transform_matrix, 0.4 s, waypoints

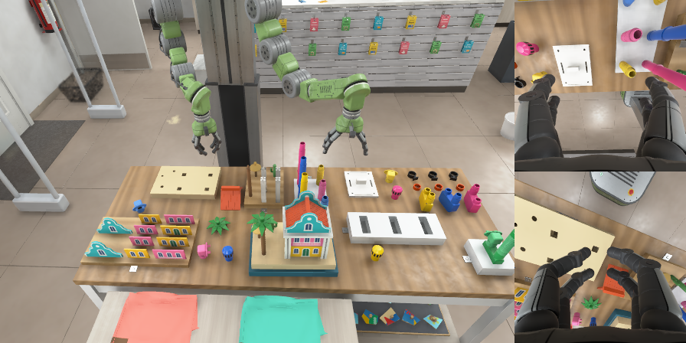R 438 -5 149, 0 1 -100, -44 90 0, 22, tips 18 -21 146, 18 18 146, -18 18 146, -18 -18 146. L 464 537 203, 0 0 -100, 0 -100 0, 126, tips 18 74 147, 18 -74 147, -18 -74 147, -18 74 147. Base. Camera 1455 356 986, -73 -12 -68, -12 99 -4
right matrix: -0.900 -0.437 0.004 0.438 -0.437 0.900 0.007 -0.005 -0.007 0.004 -1.000 0.149; gripper: 0.022; thumb: 0.018 -0.021 0.146; index: 0.018 0.018 0.146; middle: -0.018 0.018 0.146; ring: -0.018 -0.018 0.146
left matrix: 1.000 0.000 -0.001 0.464 0.000 -1.000 0.001 0.537 -0.001 -0.001 -1.000 0.203; gripper: 0.126; thumb: 0.018 0.074 0.147; index: 0.018 -0.074 0.147; middle: -0.018 -0.074 0.147; ring: -0.018 0.074 0.147
base: 0.000 0.000 0.000

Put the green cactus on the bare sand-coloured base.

right matrix: -0.899 -0.437 0.004 0.438 -0.437 0.899 0.005 -0.007 -0.006 0.003 -1.000 0.149; gripper: 0.027; thumb: 0.018 -0.022 0.147; index: 0.018 0.022 0.147; middle: -0.018 0.022 0.147; ring: -0.018 -0.022 0.147
left matrix: 1.000 0.000 0.000 0.464 0.000 -1.000 0.000 0.535 0.000 0.000 -1.000 0.203
base: 0.001 0.050 0.014
